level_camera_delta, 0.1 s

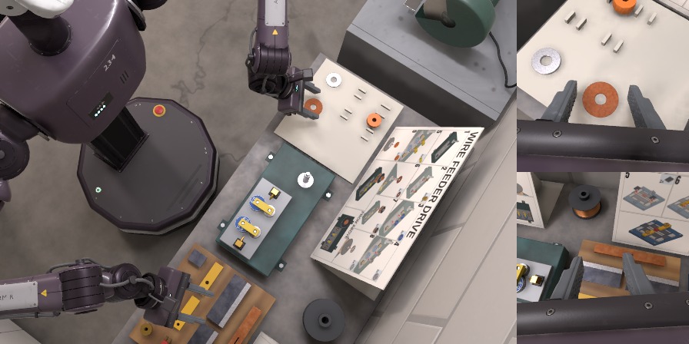R -122 1183 -18, 68 70 -22, -30 0 -95, 47. L 142 1356 500, 66 75 -6, -9 0 -100, 61. Base. Camera 1401, 0 97 23, 100 0 0

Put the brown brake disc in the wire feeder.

R500500500 L500516500499500500500 B500500500
